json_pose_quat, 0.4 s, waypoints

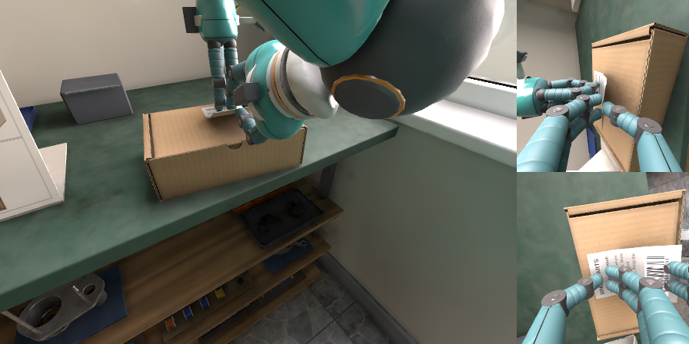R 562 -164 889, -7 2 -100, -98 18 7, 3, tips 0 -8 143, 12 11 147, -12 11 147. L 472 -158 907, 88 -2 -47, -47 7 -88, 0, tips 0 6 144, 12 -7 146, -12 -7 146. Base. Head -27 38. Camera 184 -39 1035, 70 -36 -62, -45 -89 0
{"right": {"position": [0.562, -0.164, 0.889], "rotation": [0.019, 0.639, -0.768, -0.029], "gripper": 0.003, "thumb": [0.000, -0.008, 0.143], "index": [0.012, 0.011, 0.147], "middle": [-0.012, 0.011, 0.147]}, "left": {"position": [0.472, -0.158, 0.907], "rotation": [0.370, -0.581, 0.632, -0.355], "gripper": 0.000, "thumb": [0.000, 0.006, 0.144], "index": [0.012, -0.007, 0.146], "middle": [-0.012, -0.007, 0.146]}, "base": [0.000, 0.000, 0.000], "head": [-0.471, 0.663]}

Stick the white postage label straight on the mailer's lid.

{"right": {"position": [0.559, -0.164, 0.877], "rotation": [0.026, 0.639, -0.768, -0.034], "gripper": 0.009, "thumb": [0.000, -0.015, 0.146]}, "left": {"position": [0.477, -0.160, 0.912], "rotation": [0.336, -0.599, 0.656, -0.313], "gripper": 0.003, "thumb": [0.000, 0.011, 0.144], "index": [0.012, -0.012, 0.146], "middle": [-0.012, -0.010, 0.146]}}
